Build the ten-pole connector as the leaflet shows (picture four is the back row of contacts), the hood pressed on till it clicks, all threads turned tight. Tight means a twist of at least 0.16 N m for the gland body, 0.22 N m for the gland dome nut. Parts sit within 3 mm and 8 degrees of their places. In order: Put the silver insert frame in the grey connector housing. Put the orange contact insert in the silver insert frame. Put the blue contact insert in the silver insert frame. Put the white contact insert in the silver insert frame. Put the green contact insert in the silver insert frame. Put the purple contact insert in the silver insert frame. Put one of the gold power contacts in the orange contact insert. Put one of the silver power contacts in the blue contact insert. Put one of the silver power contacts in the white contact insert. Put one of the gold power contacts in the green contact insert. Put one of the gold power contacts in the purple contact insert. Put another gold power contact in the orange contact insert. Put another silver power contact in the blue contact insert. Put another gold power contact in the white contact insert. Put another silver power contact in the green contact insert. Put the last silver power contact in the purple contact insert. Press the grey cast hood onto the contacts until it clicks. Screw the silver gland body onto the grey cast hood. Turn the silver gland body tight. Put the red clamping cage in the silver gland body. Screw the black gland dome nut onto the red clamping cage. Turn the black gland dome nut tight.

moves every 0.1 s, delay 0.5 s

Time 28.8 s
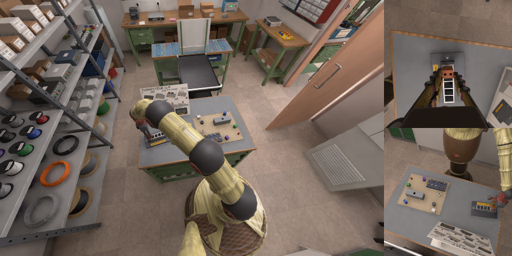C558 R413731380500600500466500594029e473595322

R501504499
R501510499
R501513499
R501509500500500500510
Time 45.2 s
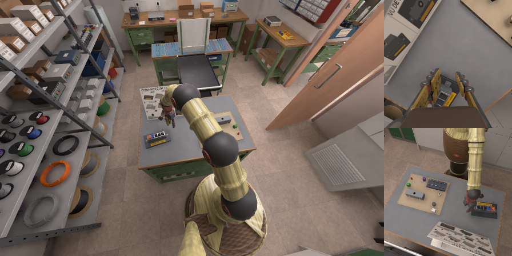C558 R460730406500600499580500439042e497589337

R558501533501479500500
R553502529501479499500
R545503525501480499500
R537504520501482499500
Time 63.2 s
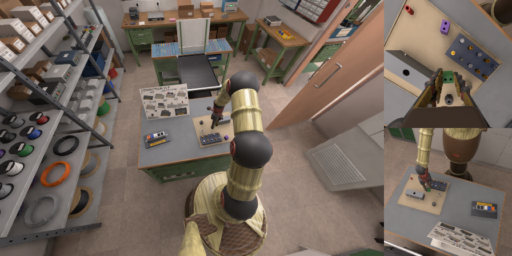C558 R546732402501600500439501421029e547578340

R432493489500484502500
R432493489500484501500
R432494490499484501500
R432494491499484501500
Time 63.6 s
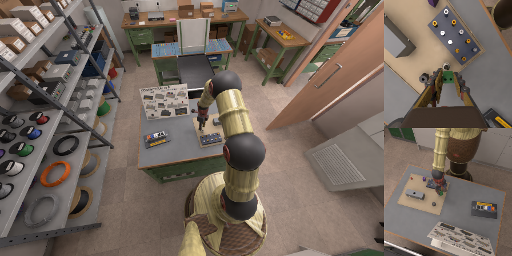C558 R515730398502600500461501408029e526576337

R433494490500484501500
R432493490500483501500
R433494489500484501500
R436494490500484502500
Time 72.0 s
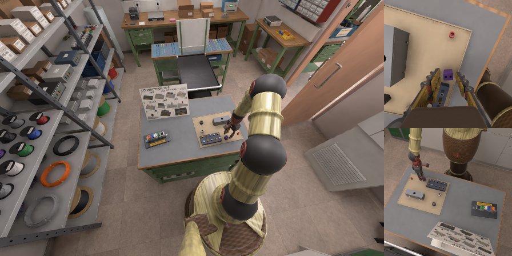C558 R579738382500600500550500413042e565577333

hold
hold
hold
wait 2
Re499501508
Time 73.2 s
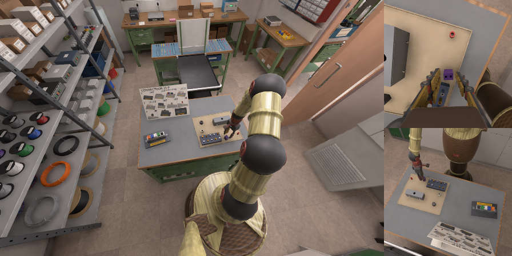C558 R579737383500600500550500413042e565576334

R499506499500500499480
R499507498
R499507498501500500500
hold
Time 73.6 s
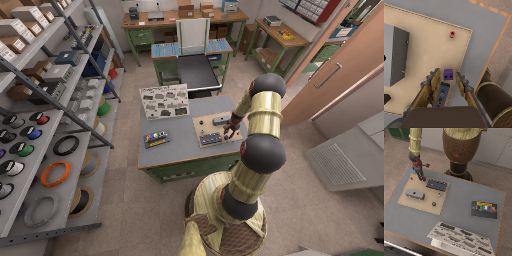C558 R578739382500600500550500414042e565577335

R500500499
hold
R499498499500500500490
R499498499500500500490
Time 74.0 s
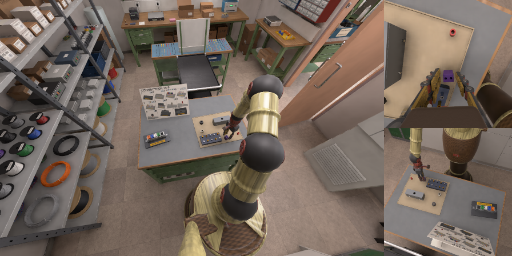C558 R578743382500600500551500414041e566580336

R499498499500500500490
hold
hold
R500498499
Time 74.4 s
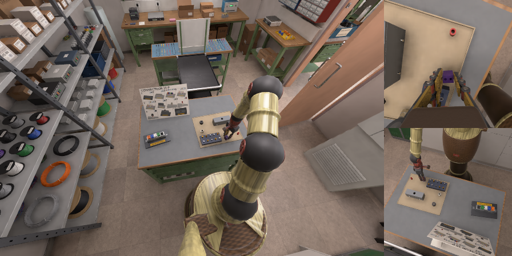C558 R578743382500600500551500414030e566580336

hold
hold
hold
R499491499
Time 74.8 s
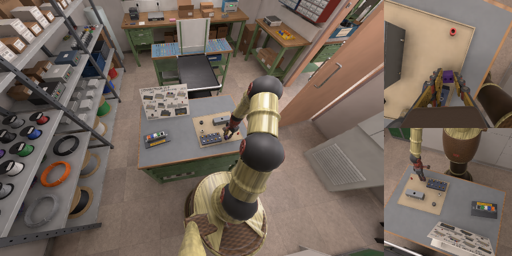C558 R578743382500600500551500414029e566580336

R497483499
R489474499
R478470498500501500500
R461472501500502500500
R446479501499502500500
R435488502499502500500
R431494502500503500500
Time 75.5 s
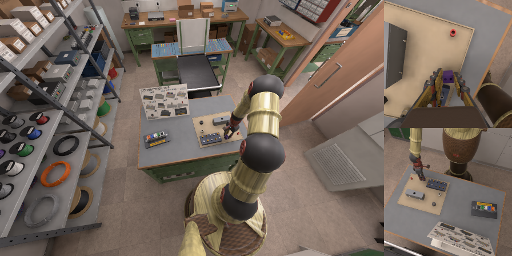C558 R578740382500600501551500414029e565578335

R430496501500503501500
R430496500500502501500
R430496501500502501500
R431497502500503501500
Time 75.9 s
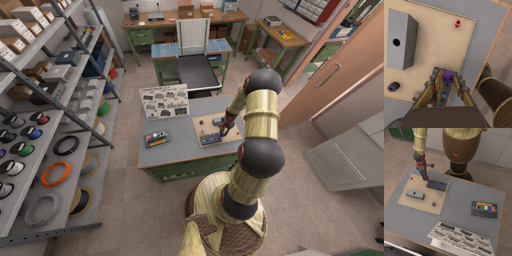C558 R561729383501600500549500413029e551569332

R431497502
R431497502500503502500
R430496501
R431496501500503501500
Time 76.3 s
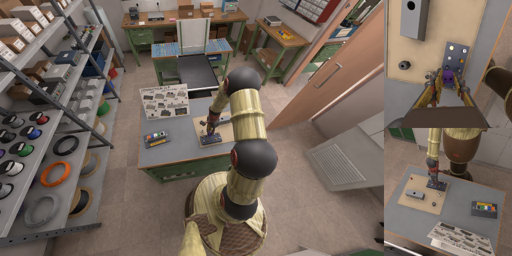C558 R536728384501600500546499411029e539568331

R431496502
R432497502500503501500
R431497503
R432497502500503502500
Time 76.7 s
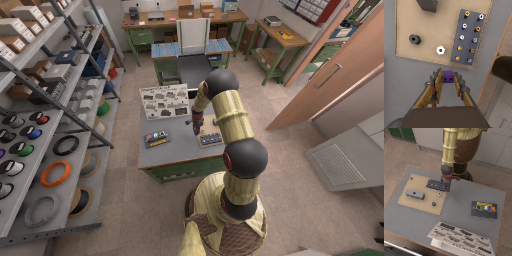C558 R508727386501600500543499410029e523570330

R435496502
R440496502500503501500
R449498501
R459502500500502501500
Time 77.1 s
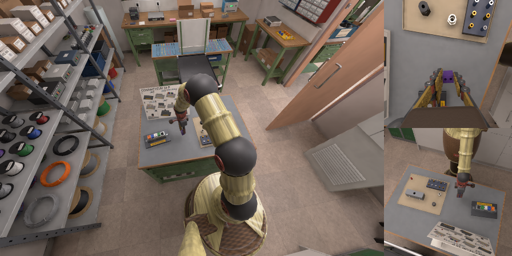C558 R476726387501600500539499408029e504575329

R472505500
R482507501501501501500
R491505500501501501500
R498503499
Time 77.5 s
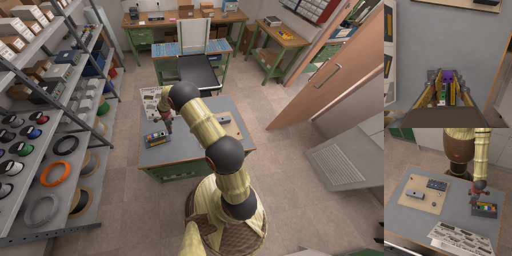C558 R453725388501600500536499407029e494580328

hold
hold
R501498500
hold
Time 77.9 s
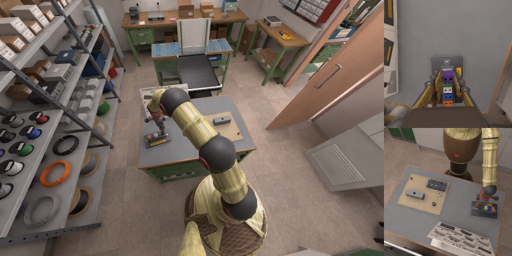C558 R440727389501600500534500406029e487586328

hold
R501498499
R502498499
R503498499
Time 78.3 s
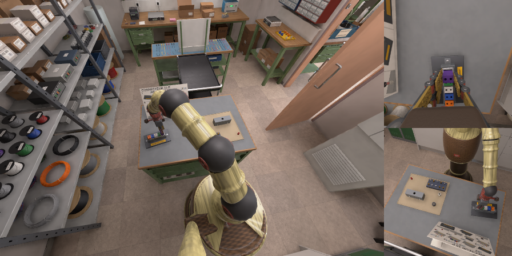C558 R439729389500600500534500406029e486587328

hold
hold
hold
hold
hold
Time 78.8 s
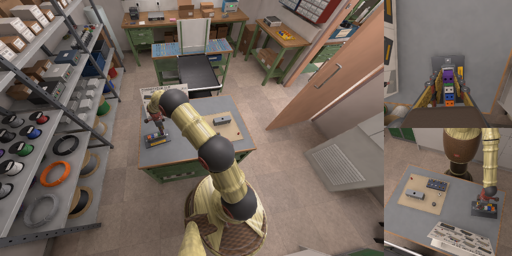C558 R439729389500600500534500406029e486587328

hold
R501499499
R500501498
R500503498
R501503499
R502502499
R502502499
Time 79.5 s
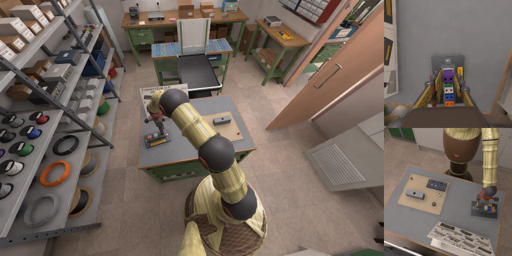C558 R439729389500600500534500406029e486587328

hold
R501499499
hold
hold
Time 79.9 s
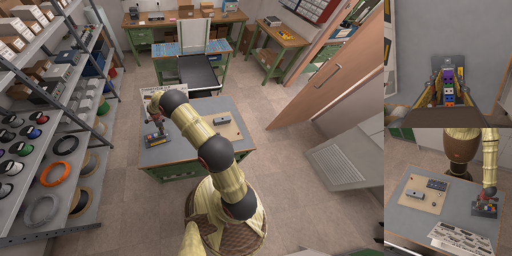C558 R439731389500600500534500406029e486588329

R501504499
R501510499
R502513499
R501509499500500500510
R502504499500500500509
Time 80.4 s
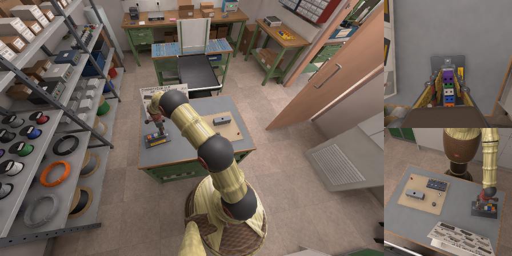C558 R439731389500600500534500406029e486589329

R501500499
hold
R501499499
hold
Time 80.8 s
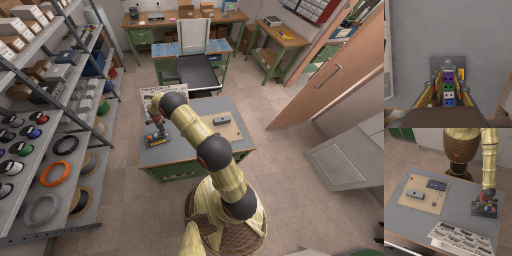C558 R439736389501600500534500406029e485591330

hold
hold
R502492499
R504484499
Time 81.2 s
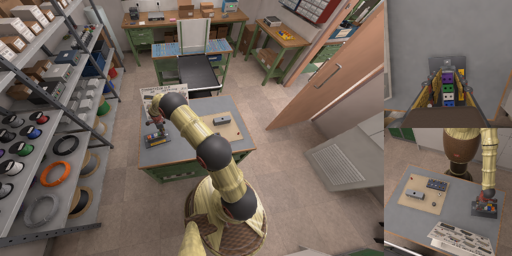C558 R439737389501600500534500406038e484593331

R514476498
R527477496500499500482
R545484496500498500500
R558493495500497500500
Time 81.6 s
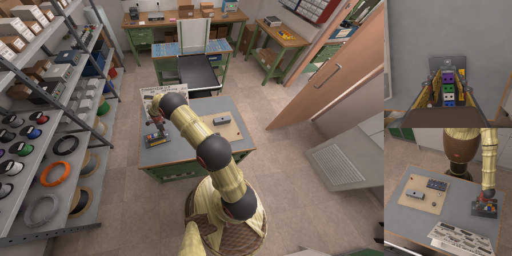C558 R439737389501600500534500406038e485593330

R567500494499497500500
R570502494499498500500
R571503494500498499500
R570503494500497499500
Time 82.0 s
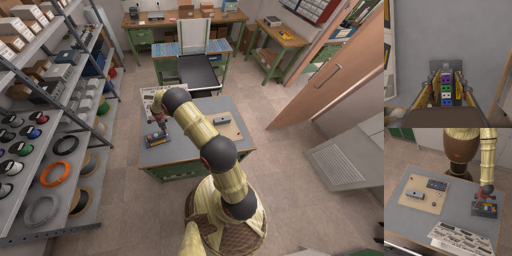C558 R446729388500600501535500406038e489585328

R570503493500497499500
R570503493500497499500
R567502494500497499500
R562502494
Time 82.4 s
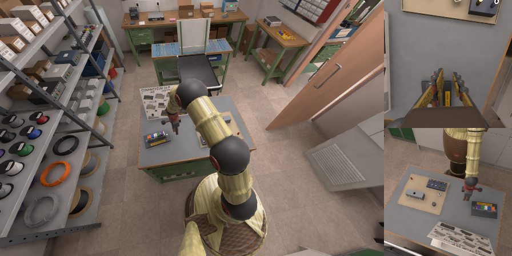C558 R472729386499600500538500407021e502577329

R553504495500498499500
R543505497500498499500
R531508497500498499500
R520509498
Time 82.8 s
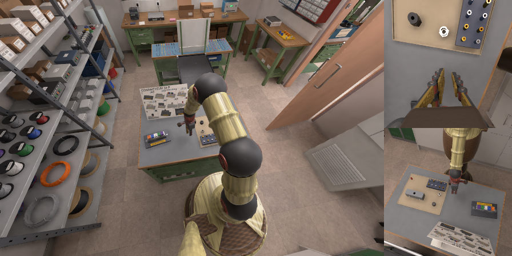C558 R500731383499600500542501409020e516573331

R510508498500499499500
R504504499
hold
hold
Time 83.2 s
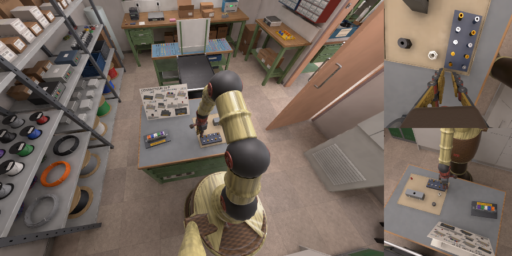C558 R521734382499600500544500410020e530573333

hold
hold
hold
hold
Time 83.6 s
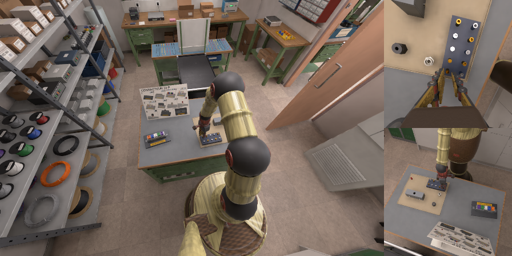C558 R524737381500600500545500411020e531574334

hold
R500501500
R500504500
R500506499
R500506499500500500487
R501506499
R501505499
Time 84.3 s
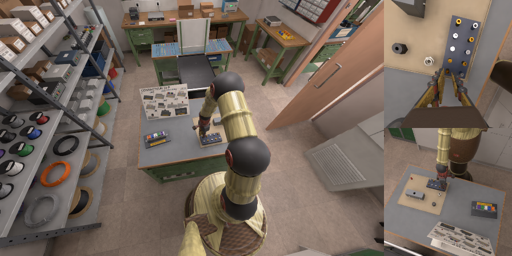C558 R524737381500600500545500411020e531574334

R501503499
hold
hold
R501498499500500500494
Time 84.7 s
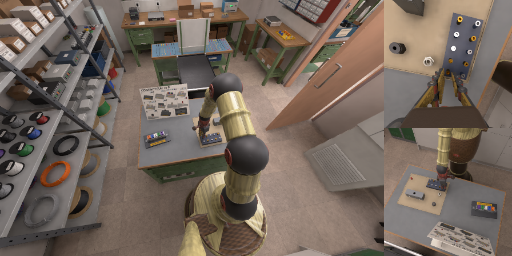C558 R523740381501600500545500411020e531576335

R501498499500500500494
R501498499500500500495
hold
hold
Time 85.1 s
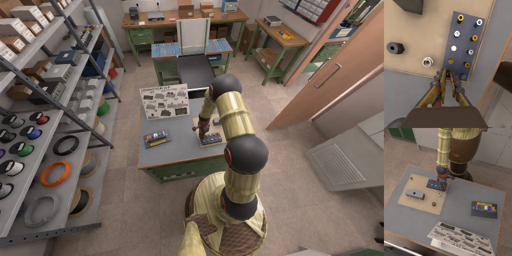C558 R523741381501600500545500411011e530578336

hold
hold
hold
hold
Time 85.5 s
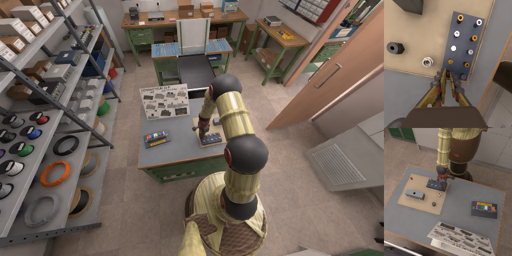C558 R523741381501600500545500411011e530578336

R501492499
R501485499
R501477500
R499476499500499501500
R492481499500495501500
R482488499500490500500
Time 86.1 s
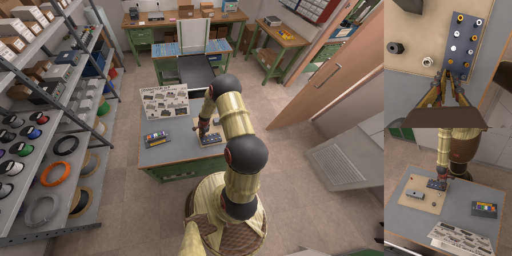C558 R523741381501600500545500411011e530578336

R464492499500483500500
R448492498500478500500
R436492496499475500500
R432492496500474500500
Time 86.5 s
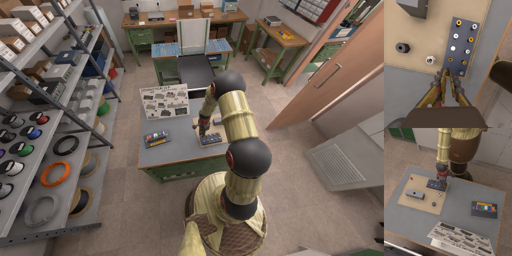C558 R523733381500600500546500411011e531572332

R430492497500474501500
R430491497500474502500
R431491497499475502500
R431491497499475501500
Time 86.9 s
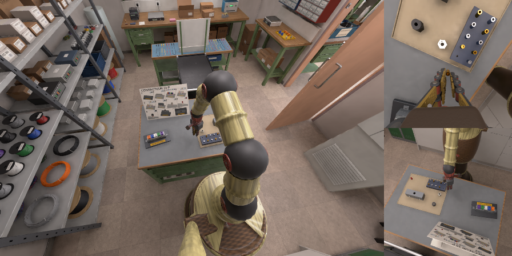C558 R506730381501600500567500426011e523571330

R431492497500475501500
R430491497500474501500
R430491497500474501500
R431491498500474502500
